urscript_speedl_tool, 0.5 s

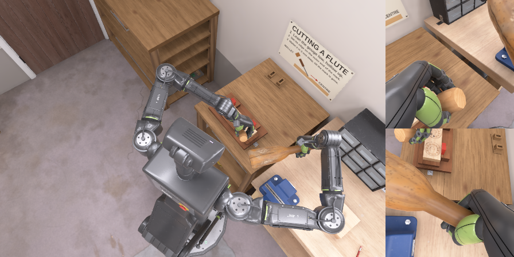R 451 1205 416, -7 90 -42, -16 41 90, 0, tips 14 49 119, 21 44 123, 3 45 123, -12 47 122, -28 48 108. L 226 1274 539, 3 90 -43, -96 -9 -27, 29, tips -6 -22 121, 21 -63 125, 5 -68 126, -12 -72 122, -28 -64 110. Base. Camera 2278, -2 91 42, 100 2 0

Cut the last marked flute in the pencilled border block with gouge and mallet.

speedl(in_tool([0.000, 0.000, 0.000, 0.00, 0.00, 0.00]), a=5) # right
rq_move(255) # right
set_thumb([0.000, 0.000, 0.000]) # right
set_index([0.000, 0.000, 0.000]) # right
set_middle([0.000, 0.000, 0.000]) # right
set_ring([0.000, 0.000, 0.000]) # right
set_little([0.000, 0.000, 0.000]) # right
speedl(in_tool([0.062, 0.020, 0.020, -0.07, -0.23, 0.50]), a=5) # left
rq_move(218) # left
set_thumb([0.000, 0.000, 0.000]) # left
set_index([0.000, 0.000, 0.000]) # left
set_middle([0.000, 0.000, 0.000]) # left
set_ring([0.000, 0.000, 0.000]) # left
set_little([0.000, 0.000, 0.000]) # left
set_base([0.000, 0.000, 0.000])
